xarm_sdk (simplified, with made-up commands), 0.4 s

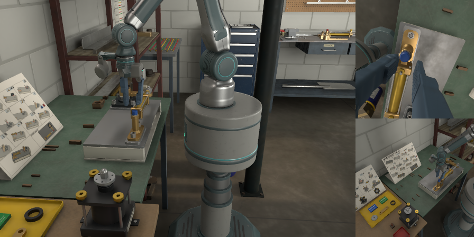R 370 222 1032, 1 2 -100, 100 -1 1, 31. Base. Camera 67 1256 1441, 10 -91 -41, -99 -11 0
arm.set_servo_cartesian([369.9, 221.7, 1032.1, 179.6, -1.1, 89.5])
arm.set_gripper_position(295)
base.move(0.0, 0.0, 0.0)

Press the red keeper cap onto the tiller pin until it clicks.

arm.set_servo_cartesian([461.8, 182.0, 1059.3, 180.7, -7.7, 76.2])
arm.set_gripper_position(267)
base.move(0.0, 0.1, 0.0)
